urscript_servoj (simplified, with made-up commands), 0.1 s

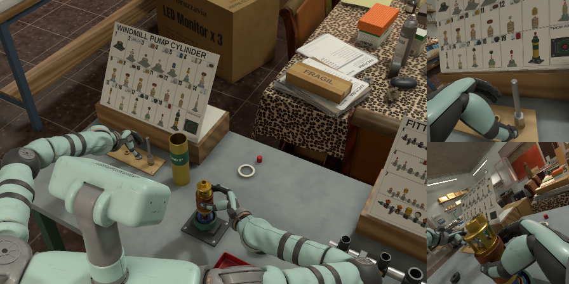R joints 34 69 -57 124 137 26 -5, 466 -124 147, 23 95 -22, 97 -24 0, 40, tips 13 14 104, 20 67 105, 5 67 105. L joints 89 39 -105 57 93 -19 77, 707 126 83, 11 -51 -85, -98 -20 0, 55, tips 13 -6 104, 20 -73 105, 5 -73 105. Torso joints 259. Base. Camera -414 -245 1214, 72 8 -69, 10 -100 -1
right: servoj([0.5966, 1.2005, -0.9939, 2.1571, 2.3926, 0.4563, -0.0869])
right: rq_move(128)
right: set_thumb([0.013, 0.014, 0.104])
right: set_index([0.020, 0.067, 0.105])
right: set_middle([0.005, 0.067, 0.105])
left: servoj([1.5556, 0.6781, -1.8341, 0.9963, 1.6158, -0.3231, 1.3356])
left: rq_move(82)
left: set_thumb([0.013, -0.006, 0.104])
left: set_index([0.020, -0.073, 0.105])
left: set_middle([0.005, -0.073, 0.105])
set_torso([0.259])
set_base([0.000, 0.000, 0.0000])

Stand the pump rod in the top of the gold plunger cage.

right: servoj([0.5967, 1.2007, -0.9952, 2.1586, 2.3933, 0.4584, -0.0883])
right: rq_move(174)
right: set_thumb([0.014, 0.033, 0.101])
right: set_index([0.019, 0.055, 0.104])
right: set_middle([0.005, 0.056, 0.103])
left: servoj([1.5458, 0.6604, -1.8313, 0.9759, 1.6135, -0.3192, 1.3322])
left: rq_move(89)
left: set_thumb([0.013, -0.009, 0.104])
left: set_index([0.020, -0.070, 0.105])
left: set_middle([0.005, -0.071, 0.105])
set_base([0.000, 0.000, 0.0002])
